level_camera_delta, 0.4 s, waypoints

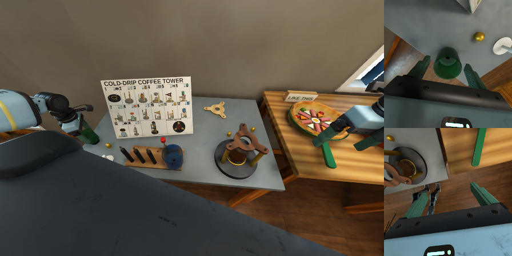R 417 314 191, 0 100 0, 99 0 -11, 104. L -526 527 377, 0 100 0, 41 0 -91, 82. Base. Head 20 52. Camera 1355, 0 78 62, 100 0 0

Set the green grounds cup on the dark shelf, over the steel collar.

R500500500500500500500 L499501500500500500474 B500500500
